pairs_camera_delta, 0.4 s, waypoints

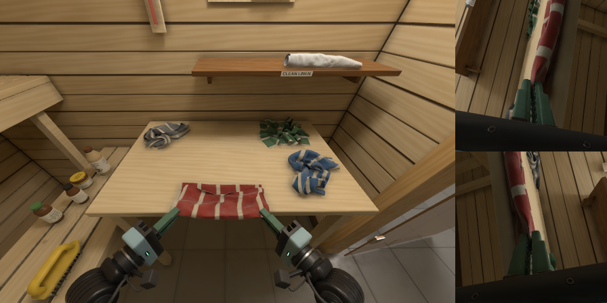R 107 185 444, -54 -48 69, -2 -82 -57, 5. L -151 180 439, 54 -50 68, 1 81 59, 4. Base. Head 0 42. Camera 1263, 0 -74 -67

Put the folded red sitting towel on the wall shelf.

R: position x=+6 y=-153 z=-34 rotation rx=-27.4 ry=-0.1 rz=+0.7 grip=-5 | L: position x=+6 y=-152 z=-36 rotation rx=-26.9 ry=+0.5 rz=+0.1 grip=-4 | base forward=+0 left=+0 turn_left=+0.0 | head pan=-0.1 tilt=+0.0
